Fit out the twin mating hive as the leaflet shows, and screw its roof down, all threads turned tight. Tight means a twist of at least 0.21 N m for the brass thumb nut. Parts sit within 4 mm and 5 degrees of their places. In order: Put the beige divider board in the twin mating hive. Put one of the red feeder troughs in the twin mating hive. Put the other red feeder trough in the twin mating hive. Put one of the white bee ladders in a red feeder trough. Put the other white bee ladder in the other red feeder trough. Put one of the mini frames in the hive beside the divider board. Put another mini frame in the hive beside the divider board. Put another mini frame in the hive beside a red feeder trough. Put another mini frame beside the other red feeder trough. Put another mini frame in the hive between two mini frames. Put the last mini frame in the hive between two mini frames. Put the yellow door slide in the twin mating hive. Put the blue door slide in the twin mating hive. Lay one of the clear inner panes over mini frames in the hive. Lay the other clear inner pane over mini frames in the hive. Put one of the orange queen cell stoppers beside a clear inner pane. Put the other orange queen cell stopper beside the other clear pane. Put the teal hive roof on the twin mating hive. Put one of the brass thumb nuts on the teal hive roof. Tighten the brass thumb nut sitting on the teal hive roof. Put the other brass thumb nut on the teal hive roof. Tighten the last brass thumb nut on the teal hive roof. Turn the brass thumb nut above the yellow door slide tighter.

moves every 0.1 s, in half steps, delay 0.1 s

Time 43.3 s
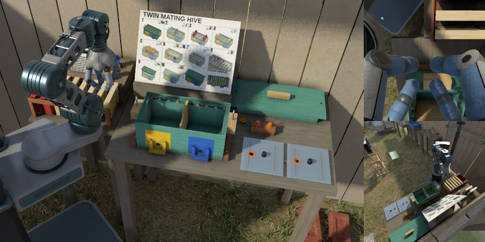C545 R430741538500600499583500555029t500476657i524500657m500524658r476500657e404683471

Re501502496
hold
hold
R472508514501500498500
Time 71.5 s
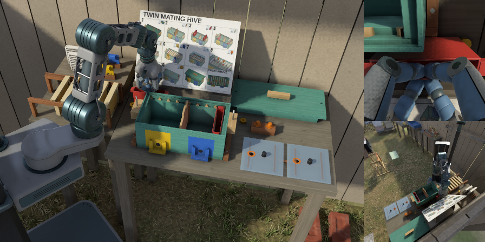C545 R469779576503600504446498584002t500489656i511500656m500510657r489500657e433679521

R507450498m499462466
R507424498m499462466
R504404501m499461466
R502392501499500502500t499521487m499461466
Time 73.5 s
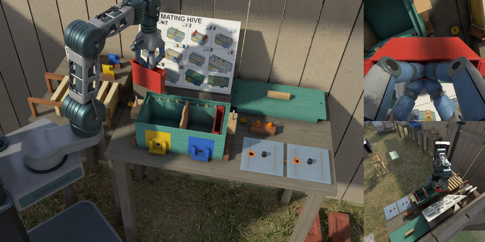C545 R472741567500600500482500598002t500489656i511500656m500510657r489500656e426675511

R508494469500536500500t499521487i464499470m498461466r537499470
R509496467499538502500t499521487i464499470m498461466r537499470
R509496467499538502500t499521487i464499470m498461466r537499470
R508498469498536499500t499521487i464499470m498461466r537499470
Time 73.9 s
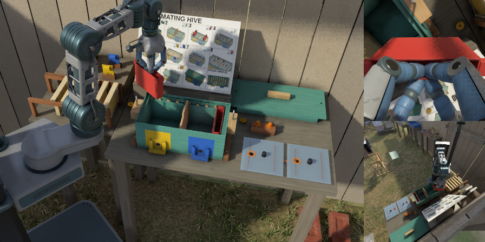C545 R474740560500600500510500600002t500489656i511500656m500510657r489500656e425674507

R509498467498536499500t499521487i464499470m498461466r537499470
R508498466500538500500t499521487i464499470m498461466r537499470
R508498466500538500500t499521487i464499470m498461466r537499470
R509498467500538500500t499521487i464499470m498461466r537499470
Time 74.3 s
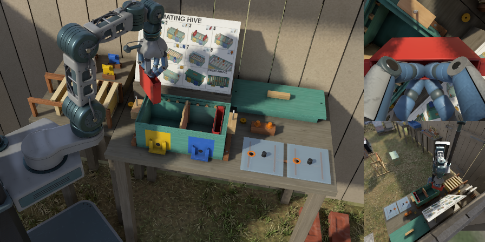C545 R475740553500600500537500593002t500489656i511500656m500510657r489500656e423674503

R508498469499536502500t499521487i464499470m498461466r537499470
R509498467500536500500t499521487m498461465r537499469
R509498467500538500500t499521487m498461465r537499469
R508500466500538500500t499520487m498461465r537499469
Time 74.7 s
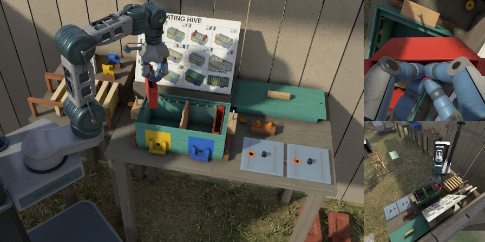C545 R477739546500600500561500580002t500489656i511500656m500510657r489500656e421674501

R508508469500536500500t499520487m498461465r537499469
R507518470500534500500t499520487m498461465r537499469
R507530478500526500500i464499470m498461466r537499470
R502538487499514502500i464499470m498461466r537499470
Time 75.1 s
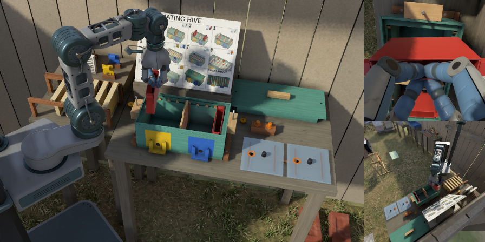C545 R479741539500600500580500560002t500489656i511500656m500510657r489500656e419673499

R501528496498506499500t499520487i464499469m498461465r537499469
Rt499520487i464499469m498461465r537499469
R500498500500500500500i464499470m498461466r537499470
Rt499520488i464499470m498461466r537499470
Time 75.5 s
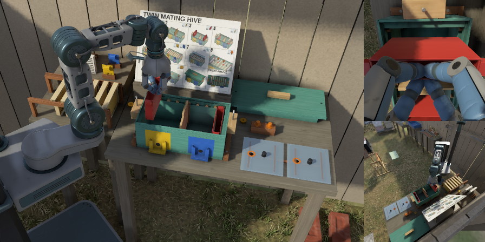C545 R479747537500600500584500554002t500489656i511500656m500510657r489500656e419673498

Rt499520487i464499470m498461465r537499469
R498504499t499520487i464499470m498461465r537499469
R494524501t499520487i464499470m498461465r537499469
R490550503t499520488i464499470m498461465r537499470
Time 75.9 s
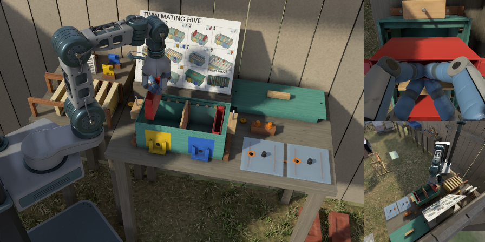C545 R479747537500600500584500555002t500489656i511500656m500510657r489500656e419673499

R486568502t499520488i464499470m498461465r537499470
R486574502t499520487i464499470m498461465r537499469
R489574502t499520487i464499470m498461465r537499469
R492568501t499520487i464499470m498461465r537499469
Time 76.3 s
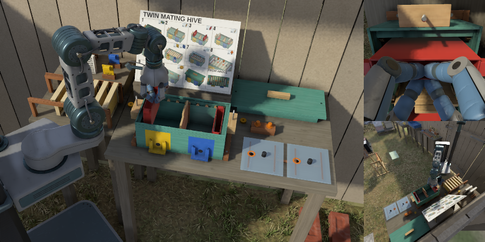C545 R477760538500600500584500554002t500489656i511500656m500510657r489500656e420673500

R496552499t499520488i464499470m498461465r537499470
R498536499t499520488i464499470m498461465r537499470
R500526500t499520488i464499470m498461465r537499470
R500520500t499520487i464499470m498461465r537499469
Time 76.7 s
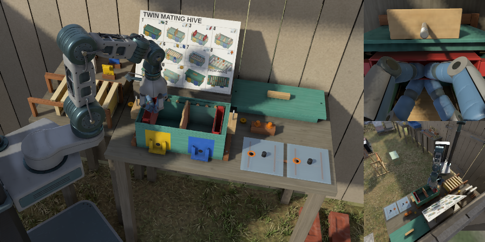C545 R476772538500600500584500555002t500489656i511500656m500510657r489500656e423674502

R500512500t499520487i464499470m498461465r537499469
Rt499520487i464499470m498461465r537499469
Rt499520488i464499470m498461465r537499470
Rt499520488i464499470m498461465r537499469
Rt499515491i471499479m498468475r530499478
Rt500505497i489500494m499488493r511500494
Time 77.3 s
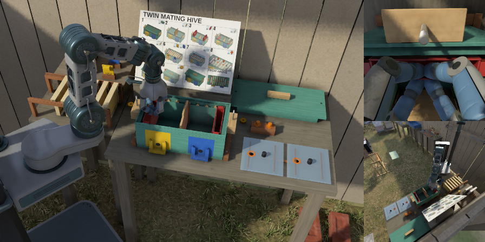C545 R476775538500600500584500555002t500489656i511500656m500510657r489500656e424674503

R500498500t500499500i501500500m500501500r499500500
Rt500497500i503500500m500503500r497500500
Rt500495500i504500500m500504500r496500500
Rt500490501i509500500m500511500r490500500
R500494500t500490501i510500500m500511500r489500500
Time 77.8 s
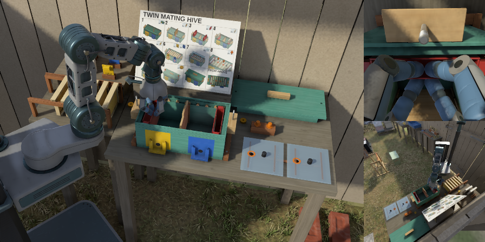C545 R476775538500600500584500555010t500485656i515500657m500514657r486500657e424674503

R500476500t500495501i506500500m500507500r493500500
R496454502m500502500r498500500
R487436511500494500500
R477424521500488500500t500501500m500499500
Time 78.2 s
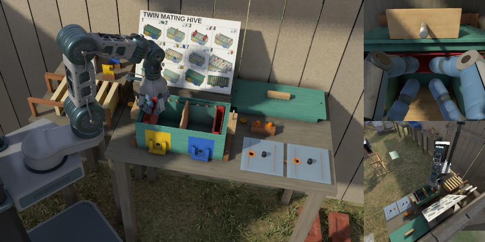C545 R476770538500600500584500555027t500477657i523500657m500523657r477500657e422674501

R468418531500482500500
R458418541500478500500
R445438554499472502500e482502497
R433462565499464502500
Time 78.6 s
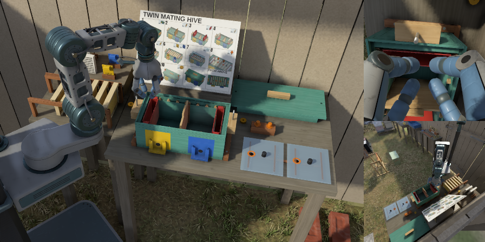C545 R469753544501600500577499564026t500478657i523500657m500523657r477500657e414674499

R426488570499460502500
R424504573500460500500
R424510573502460501500
R425512572502460501500
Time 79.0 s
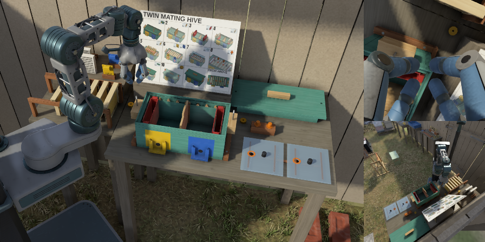C545 R454748559501600500556500583026t500478657i523500657m500522657r477500657e412674501

R425512572502462501500
R424512573500462500500
R424510573500460500500
R425510572502460501500
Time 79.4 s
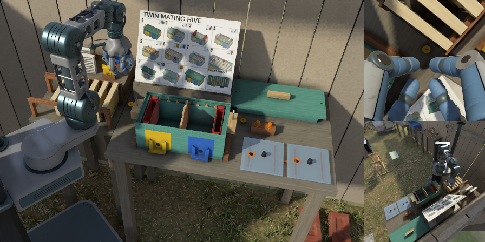C545 R438751574501600500530500595026t500478657i523500657m500522657r477500657e411674509

R425512572502460501500
R425512572500460500500
R424510573500460500500
R425510572502462501500
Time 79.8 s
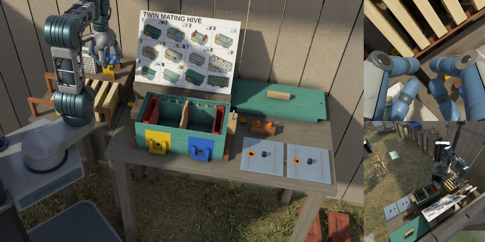C545 R422753590501600500501500600026t500478657i523500657m500522657r477500657e409674521

R425512572502462501500
R424512570502460501500
R424512570500460500500
R426510570500462500500
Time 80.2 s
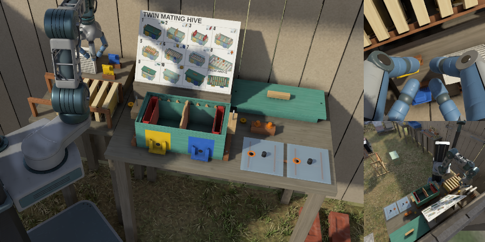C545 R406756606500600500472500596026t500478657i523500657m500522657r477500657e404676535

R433510565502464501500
R443508555502470501500
R468504531502484501500
hold
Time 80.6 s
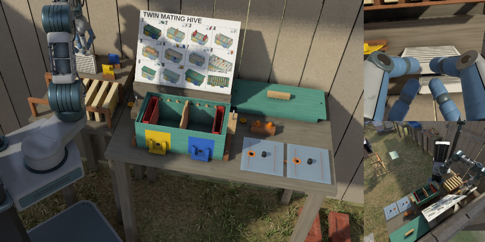C545 R392758619500600499448501585026t500478657i523500657m500522657r477500657e397681549

R503500500503500500500
hold
hold
R500506500t500493500i506500500m500507500r494500500
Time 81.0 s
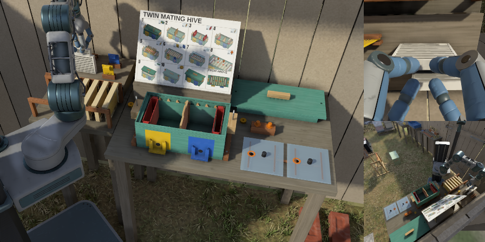C545 R391758621500600500446500584026t500478657i523500657m500522657r477500657e397681550

R502514501r493500500
R502518501
R502520501
R500518500
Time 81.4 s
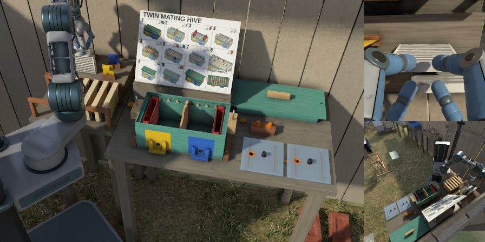C545 R391760621500600500446500584038t500471657i528500657m500528657r471500657e397681550

R500516500500498500500
R500512500
R501510498
hold
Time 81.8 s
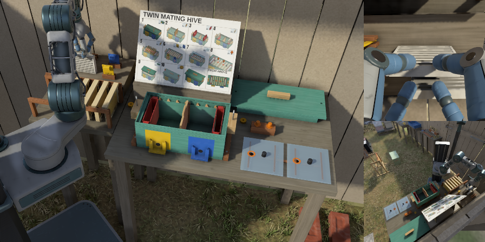C545 R391764621500600500446500584039t500471657i529500657m500529657r470500657e397682551

R500502500
hold
hold
Rt500506500i495500500m500494500r505500500
Rt500512500i489500500m500488500r511500500
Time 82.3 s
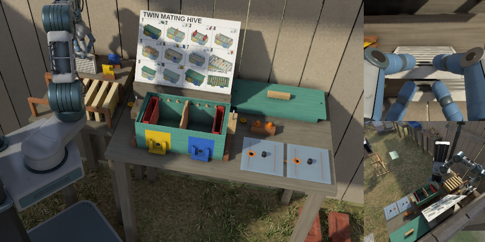C545 R391765621500600500445500584039t500471657i529500657m500529657r470500657e397682551

Rr511500500
Rt500503500i496500500m500495500r504500500
Rt500505497i494500497m500492496r506500497
Rm500491495r506500496
R500500500t500507498i493500497m500490496r508500497
R500490500t500506498i493500497m500492497r507500497
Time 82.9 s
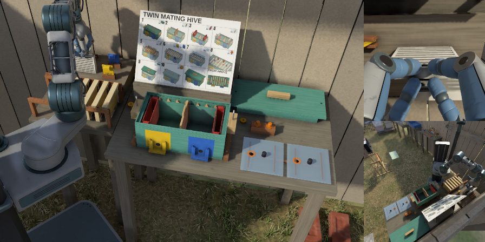C545 R391764621500600500446500584018t500482656i519500656m500519657r480500656e397682551

R500476500i492500497m500491496r508500497
R500470500t500507497i490500496m500490495r510500496
R501474498i489500495m500489494r511500495
R500484500t500508496i488500494m500487494r512500494
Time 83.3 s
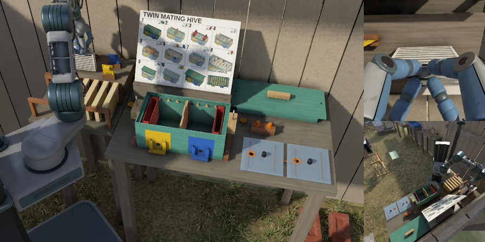C545 R391761621500600500445500584017t500482657i519500657m500518657r480500657e397682550

Rt500509495i487500493m500486493r513500493
Rt500510495i485500493m500485492r515500493
R501500498t500511495i484500492m500484492r516500492
R504496498t500511494i483500491m500483491r517500491
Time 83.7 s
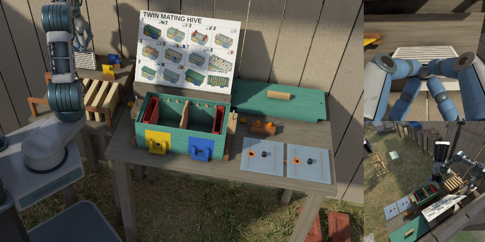C545 R391759621500600500445500584017t500482657i519500657m500518657r480500657e397681550

R512474494499504502500t500512494i482500491m500482490r518500491
R523448485499508502500t500513493i481500490m500480489r519500490
R537426477500512500500i480500489r520500489
R545416469500514500500
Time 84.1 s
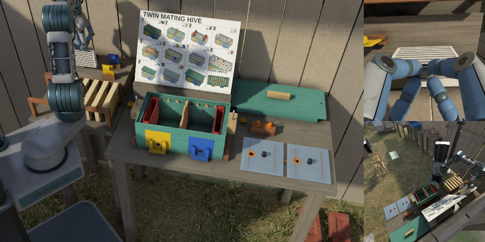C545 R393753620500600500448500585017t500482657i519500657m500518657r480500657e398680548

R561426461500518500500
R577444452500522500500
R587466445500526500500
R590482442498528499500
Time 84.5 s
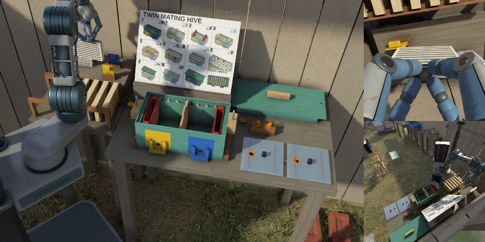C545 R406738612500600500459499591017t500482657i519500657m500518657r480500657e403677539

R593492441498528499500
R593494441500528500500
R594494440499530502500
R593492441499530502500
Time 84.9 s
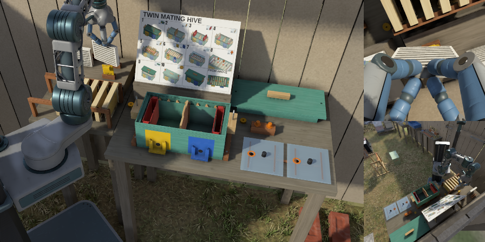C545 R425735599500600501479499598017t500482657i519500657m500518657r480500657e409675528

R591492443500528500500
R593492441498528499500
R594492440498528499500
R593492441500528500500
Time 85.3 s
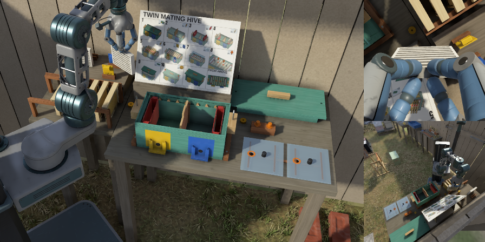C545 R445734586500600500501500600017t500482657i519500657m500518657r480500657e415674521

R593494441500528500500
R593496441500528500500
R593498441500528500500
R593498441500528500500
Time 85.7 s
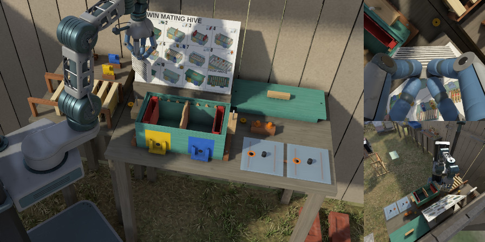C545 R465733573500600500521500598017t500482657i519500657m500518657r480500657e421675516

R593498441500528500500
R593498441500528500500
R593498441500530500500
R593498441500530500500
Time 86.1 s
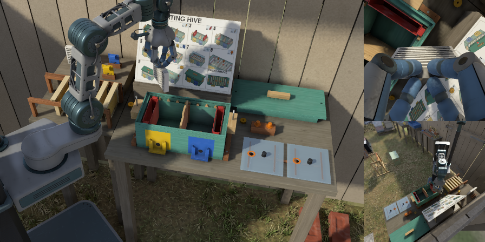C545 R485733560500600500541500591017t500482657i519500657m500518657r480500657e430676514

R594498443501528498500
R593500441501528498500
R593506441501528498500
R593512441500528500500
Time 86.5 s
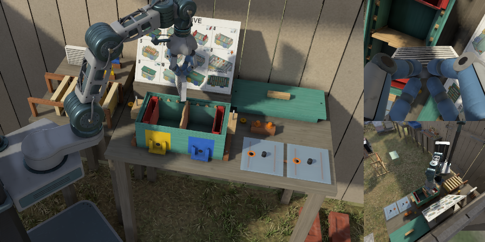C545 R504732548500600500560500580017t500482657i519500657m500518657r480500657e442680513

R593518441500528500500
R590526442498528499500
R586536444500526497500
R579542449501524498500
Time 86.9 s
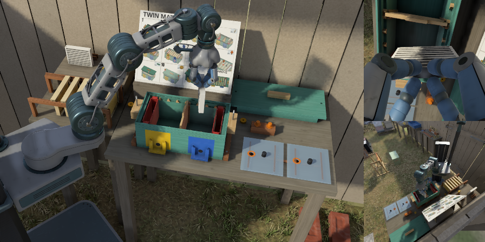C545 R524736535499600500575501566017t500482657i519500657m500518657r480500657e459688511

R563540462501518498500
R545534473498514499500
R522518487
hold
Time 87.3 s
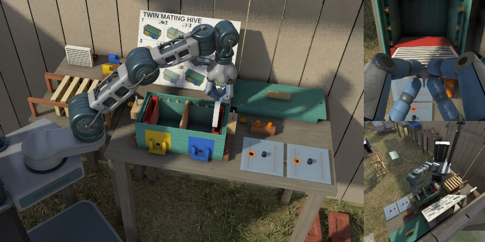C545 R537744526499600500584501554017t500482657i519500657m500518657r480500657e471699508

R502498501501500498500
hold
R500500500
hold
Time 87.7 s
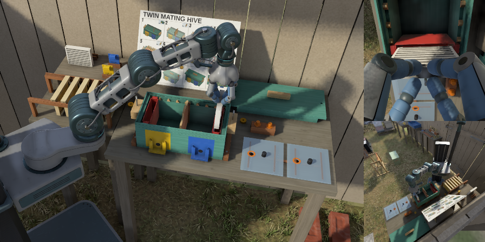C545 R538745525500600500584500554017t500482657i519500657m500518657r480500657e471700508

hold
R502520501
R503544500
R501564498
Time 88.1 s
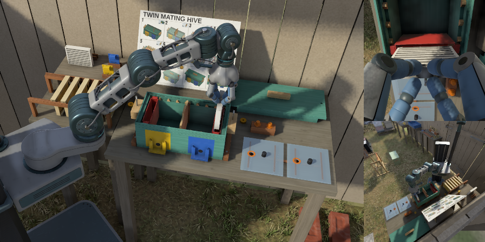C545 R539747525500600500584500554017t500482657i519500657m500518657r480500657e471699508

R498574499
R498576499
R497570498
R498554496
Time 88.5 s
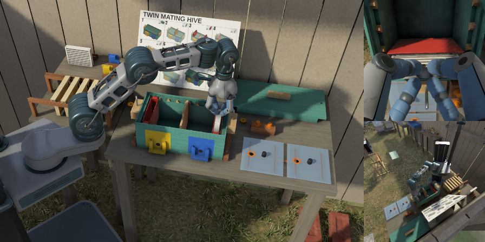C545 R539762525500600500584500554017t500482657i519500657m500518657r480500657e469697508

R498534499
R500516500
R500506500
hold
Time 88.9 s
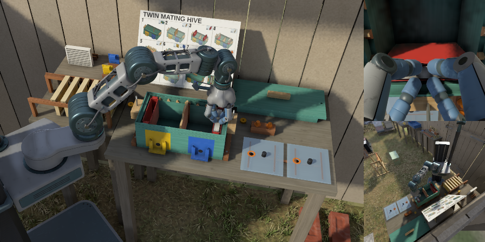C545 R538770525500600500584500554017t500482657i519500657m500518657r480500657e469697508

hold
Rt500511494i483500491m500482490r518500491
Rt500504497i492500495m500492495r508500495
Rt500495500i503500500m500504500r497500500
Rt500491501i507500501m500508501r493500501
Rt500490502i508500502m500510502r492500502
Rt500492502m500509502
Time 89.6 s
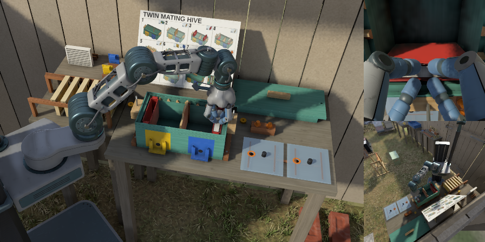C545 R538770525500600500584500554022t500479656i521500656m500520656r479500656e469697508

Ri503500501m500509502r494500502
Rt500500499m500509502
Rt500502499i502500500r494500501
Rm500509502r494500501
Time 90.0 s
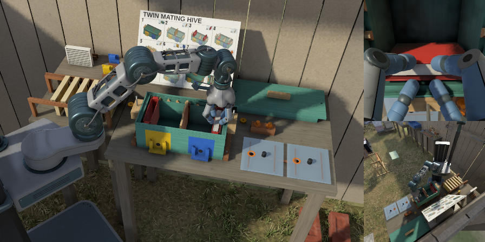C545 R538770525500600500584500554034t500471658i526500657m500524656r476500657e469697508

R503492500
R500472500m500509503r494500502
R488458503i500500501r496500502
R467458508i499500500m500498500r501500500
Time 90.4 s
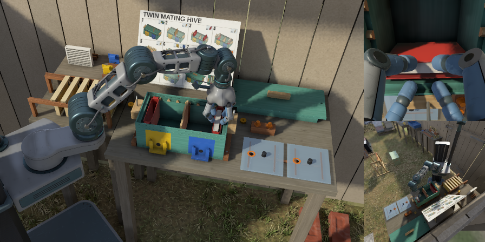C545 R538768525500600500584500554038t500473657i528500657m500531658r471500658e468696507

R445458514m500494499r504500499
R430454518
R428456517
R439462512
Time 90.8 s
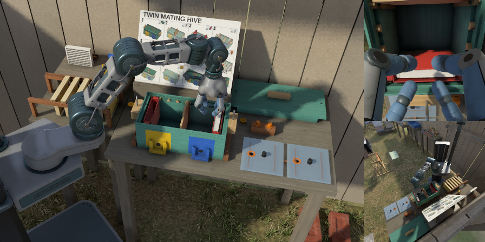C545 R528758527500600500584500554036t500473657i527500658m500528658r472500658e458687508

R461476509
R482490504
hold
hold
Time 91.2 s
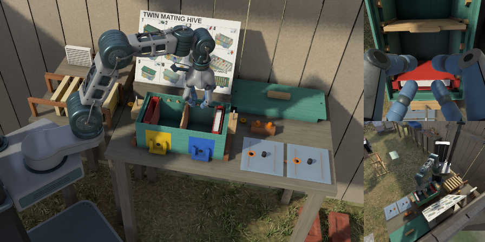C545 R519753529500600500584500554034t500473657i527500657m500527658r473500657e450682508

hold
R475500521500490500500t500497500i503500500m500503500r497500500
R446500543500482500500
R425498559500474500500
